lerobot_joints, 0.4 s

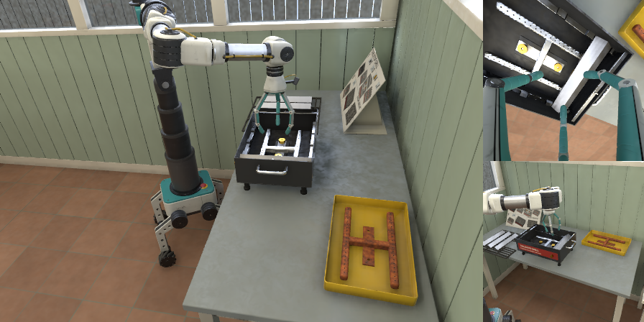R joints 61 97 -71 97 -95 83 -58, 344 -587 217, -6 -11 -99, -49 -86 13, 91, tips 0 -53 199, 45 26 199, -45 26 199. Torso joints 456. Base. Camera -67 -1710 908, 19 80 -57, 95 -29 -9
{"j1.pos": 61.5, "j2.pos": 96.6, "j3.pos": -71.5, "j4.pos": 97.3, "j5.pos": -94.8, "j6.pos": 83.3, "j7.pos": -58.5, "grip.pos": 52, "thumb_x.pos": 0.0, "thumb_y.pos": -52.5, "thumb_z.pos": 199.1, "index_x.pos": 45.1, "index_y.pos": 26.1, "index_z.pos": 199.4, "middle_x.pos": -44.7, "middle_y.pos": 25.7, "middle_z.pos": 199.2, "t1.pos": 455.6, "forward.pos": 0.0, "left.pos": 0.0, "turn_left.pos": 0.0}

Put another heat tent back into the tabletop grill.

{"j1.pos": 63.0, "j2.pos": 81.2, "j3.pos": -66.8, "j4.pos": 101.9, "j5.pos": -98.4, "j6.pos": 91.2, "j7.pos": -40.5, "grip.pos": 53, "thumb_x.pos": 0.0, "thumb_y.pos": -52.7, "thumb_z.pos": 199.1, "index_x.pos": 45.9, "index_y.pos": 26.0, "index_z.pos": 199.4, "middle_x.pos": -44.9, "middle_y.pos": 25.9, "middle_z.pos": 199.2, "t1.pos": 455.5, "forward.pos": 0.0, "left.pos": 0.2, "turn_left.pos": 0.0}
